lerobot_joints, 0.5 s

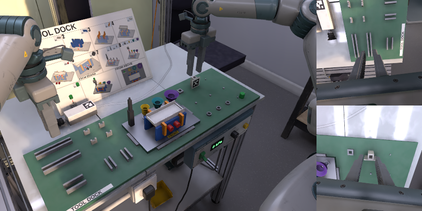R joints 129 32 -118 83 -57 88 46, 646 -229 950, 0 1 -100, -6 -100 -1, 36. L joints 137 45 -117 88 -59 99 -48, 584 344 1015, 0 0 -100, -100 -8 0, 22. Torso joints 462. Base. Camera 60 400 1485, 60 -46 -65, -60 -80 2
{"right_j1.pos": 128.5, "right_j2.pos": 31.8, "right_j3.pos": -118.3, "right_j4.pos": 83.5, "right_j5.pos": -57.5, "right_j6.pos": 88.5, "right_j7.pos": 46.3, "right_grip.pos": 28, "left_j1.pos": 137.0, "left_j2.pos": 45.3, "left_j3.pos": -117.0, "left_j4.pos": 88.0, "left_j5.pos": -59.1, "left_j6.pos": 99.4, "left_j7.pos": -47.6, "left_grip.pos": 17, "t1.pos": 461.7, "forward.pos": 0.0, "left.pos": 0.0, "turn_left.pos": 0.0}

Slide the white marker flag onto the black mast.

{"right_j1.pos": 127.3, "right_j2.pos": 32.6, "right_j3.pos": -117.9, "right_j4.pos": 84.0, "right_j5.pos": -58.7, "right_j6.pos": 88.1, "right_j7.pos": 42.3, "right_grip.pos": 28, "left_j1.pos": 137.0, "left_j2.pos": 45.3, "left_j3.pos": -117.1, "left_j4.pos": 88.0, "left_j5.pos": -59.1, "left_j6.pos": 99.4, "left_j7.pos": -47.6, "left_grip.pos": 17, "t1.pos": 461.7, "forward.pos": -0.1, "left.pos": 0.1, "turn_left.pos": 0.0}
